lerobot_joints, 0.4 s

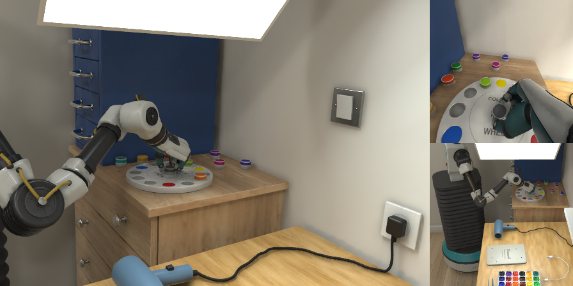R joints 13 33 118 27 -77 57, 524 -320 36, 25 42 -87, 86 -52 0, 15, tips 15 26 124, 15 67 125, 7 45 62, -10 42 56, -22 42 51. Torso joints 284. Base. Camera -275 -1099 377, 77 60 -23, 63 -78 5
{"j1.pos": 13.4, "j2.pos": 32.8, "j3.pos": 118.4, "j4.pos": 27.5, "j5.pos": -77.3, "j6.pos": 56.6, "grip.pos": 16, "thumb_x.pos": 15.1, "thumb_y.pos": 26.2, "thumb_z.pos": 124.1, "index_x.pos": 15.0, "index_y.pos": 67.5, "index_z.pos": 125.1, "middle_x.pos": 6.7, "middle_y.pos": 45.2, "middle_z.pos": 62.4, "ring_x.pos": -9.8, "ring_y.pos": 42.2, "ring_z.pos": 56.0, "little_x.pos": -21.8, "little_y.pos": 41.9, "little_z.pos": 50.7, "t1.pos": 283.7, "forward.pos": 0.0, "left.pos": 0.0, "turn_left.pos": 0.0}

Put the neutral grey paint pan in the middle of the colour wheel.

{"j1.pos": 13.2, "j2.pos": 32.6, "j3.pos": 118.3, "j4.pos": 27.3, "j5.pos": -77.0, "j6.pos": 56.4, "grip.pos": 2, "thumb_x.pos": 15.1, "thumb_y.pos": 27.1, "thumb_z.pos": 124.1, "index_x.pos": 15.0, "index_y.pos": 66.5, "index_z.pos": 125.1, "middle_x.pos": 6.8, "middle_y.pos": 44.3, "middle_z.pos": 62.9, "ring_x.pos": -9.8, "ring_y.pos": 42.3, "ring_z.pos": 56.0, "little_x.pos": -21.4, "little_y.pos": 41.9, "little_z.pos": 50.6, "t1.pos": 283.7, "forward.pos": 0.1, "left.pos": 0.1, "turn_left.pos": 0.0}
